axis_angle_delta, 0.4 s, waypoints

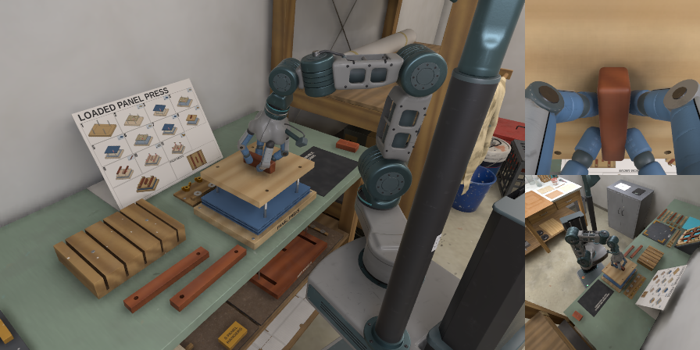R 445 130 161, 28 8 -96, 44 87 21, 32, tips 0 -24 157, 27 0 156, 0 27 157, -25 0 157. Base. Camera -270 623 666, 69 -49 -54, -56 -82 2

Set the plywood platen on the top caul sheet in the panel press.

position: 0.2 0.2 -1.0; rotation: 0.94 0.35 0.03 0.6; gripper: 1.8; thumb: 0.0 2.4 -1.2; index: -3.4 0.0 -2.0; middle: 0.2 -3.5 -2.1; ring: 3.3 0.0 -2.1
base: 0.0 0.0 0.0
